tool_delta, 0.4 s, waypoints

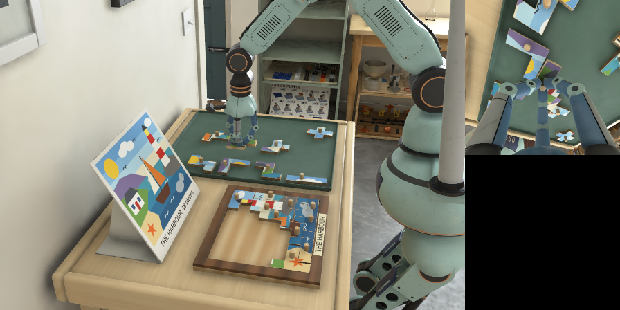R 18 655 1291, 0 100 1, 25 -1 97, 7, tips 0 -11 146, 10 5 146, -10 6 146. Base. Camera 729, 0 48 88, 100 1 0

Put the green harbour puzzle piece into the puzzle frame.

R447353493499500501493t500508496i490494494m510494494 B500500500
